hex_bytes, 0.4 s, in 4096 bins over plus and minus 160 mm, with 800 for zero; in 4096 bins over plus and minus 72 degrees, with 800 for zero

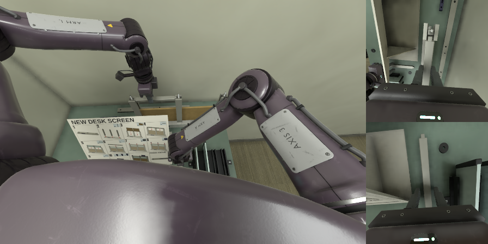R -14 745 191, -1 98 20, 100 0 6, 36. L -148 515 404, 0 100 -1, -5 1 100, 19. Base. Camera 772, 0 88 48, 100 0 0

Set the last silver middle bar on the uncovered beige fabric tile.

81E80381280186880CAD27FC7F7953800800800FFF800800800
